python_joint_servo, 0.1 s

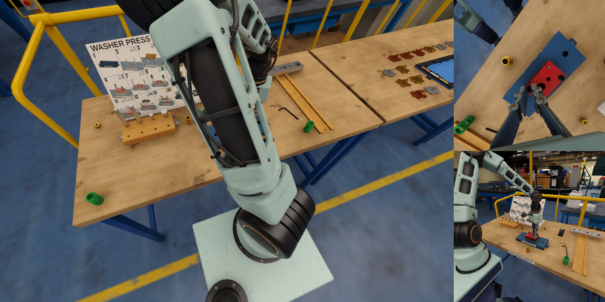R joints -31 33 -63 120 39 51 160, 408 -133 90, 0 1 -100, 57 82 1, 12. Torso joints 383. Base. Camera -15 111 625, 50 -18 -85, -34 -94 0
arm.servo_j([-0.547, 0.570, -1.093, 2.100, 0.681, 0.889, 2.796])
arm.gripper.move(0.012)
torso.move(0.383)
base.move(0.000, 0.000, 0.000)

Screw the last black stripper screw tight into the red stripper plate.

arm.servo_j([-0.645, 0.699, -1.248, 2.103, 0.825, 0.971, 2.977])
arm.gripper.move(0.007)
